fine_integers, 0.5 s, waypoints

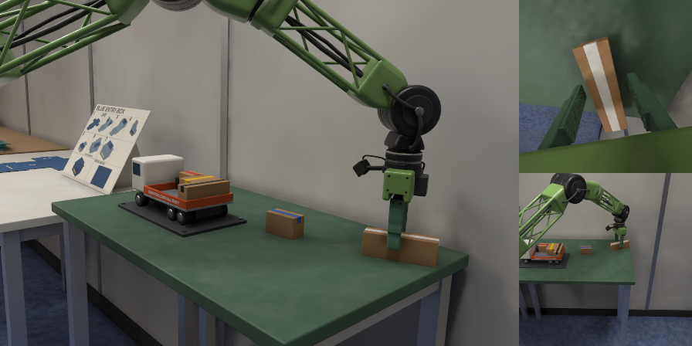R 1052 -243 32, 0 0 -100, 65 76 0, 61. Base. Camera 563 -960 313, 29 94 -19, 96 -29 3
105158,-24270,3194,-10907,-29435,-54,6102,0,0,0

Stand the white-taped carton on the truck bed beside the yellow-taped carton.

105156,-24265,2824,-10912,-29441,-55,2802,17,-28,-1
